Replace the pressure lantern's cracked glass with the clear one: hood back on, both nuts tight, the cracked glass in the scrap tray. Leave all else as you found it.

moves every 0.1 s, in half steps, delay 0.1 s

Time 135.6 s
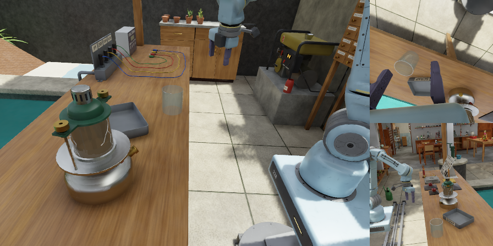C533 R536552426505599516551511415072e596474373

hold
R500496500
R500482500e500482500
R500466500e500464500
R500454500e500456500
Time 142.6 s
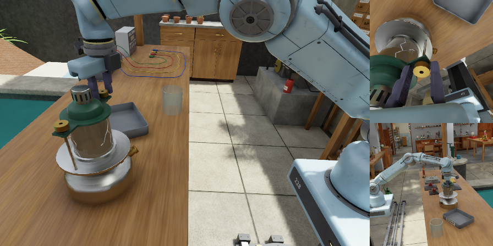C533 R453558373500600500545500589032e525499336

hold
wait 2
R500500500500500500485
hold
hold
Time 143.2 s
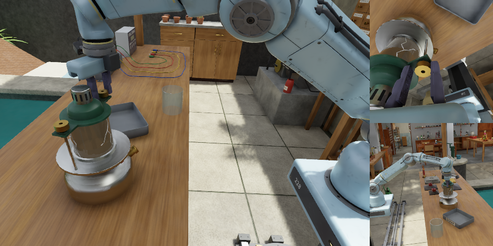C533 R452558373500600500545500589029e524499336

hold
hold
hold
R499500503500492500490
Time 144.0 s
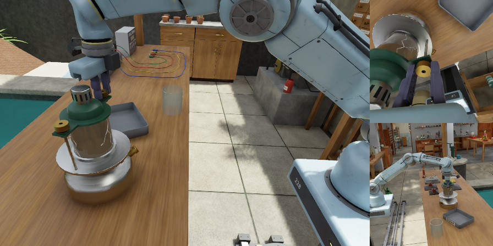C533 R451558373500600500517500598024e525499339

R489500499500390500500
R489500497502388499500
R491500497502390499500
R492500494502388499500
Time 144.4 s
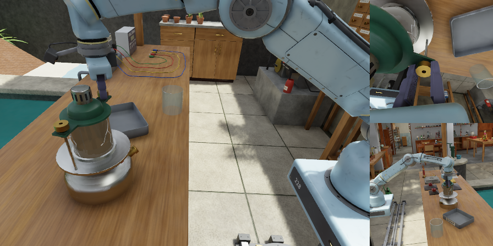C533 R449558372500600500440500580023e525500344

R494500494502392499500
R496500493502392499500
R498500492502390499500
R499500492502388499500
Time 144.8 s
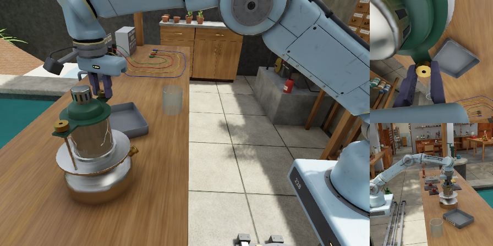C533 R448558370500600500401500510023e526499347

R502500493502390499500e511490520
R504500494502390499500
R507502496502388499500
R508502498502390499500
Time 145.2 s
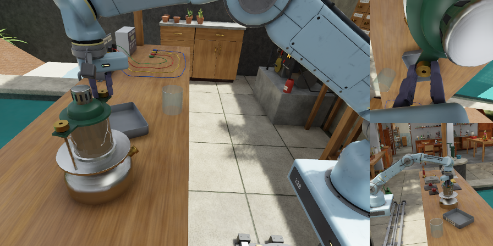C533 R449557368500600500425500434023e528497351

R508502499502388499500
R509502501502388499500
R509502503502388499500
R510502505502392499500
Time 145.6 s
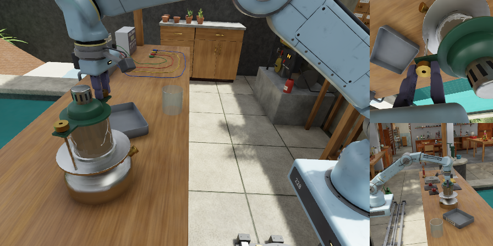C533 R451557367500600499489499401023e530495354

R509502508502390499500
R507502510503392501500
R507502510501394502500
R506502511500396500500
